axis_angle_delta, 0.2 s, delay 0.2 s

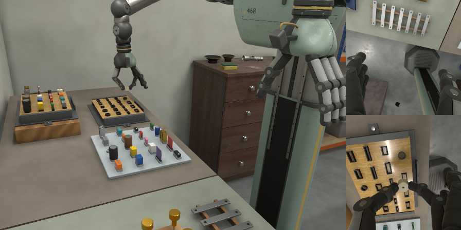R 371 -488 94, -3 3 -100, -98 18 4, 14, tips 0 -17 144, 23 78 145, 0 15 146, -23 78 145. L 399 311 273, 0 1 -100, 0 -100 -1, 126, tips 0 76 145, 23 -74 147, 0 -74 147, -23 -74 147. Base. Camera 860 598 433, -52 -77 -37, -84 55 3

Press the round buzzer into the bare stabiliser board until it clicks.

right position: -1.9 -3.6 -2.6; rotation: -0.42 0.05 0.90 1.1; gripper: 0.0; thumb: 0.0 2.4 -1.2; index: 0.0 0.0 0.0; middle: 0.0 -3.8 -2.4; ring: 0.0 0.0 0.0
left position: 0.0 0.0 0.0
base: 0.0 0.0 0.0
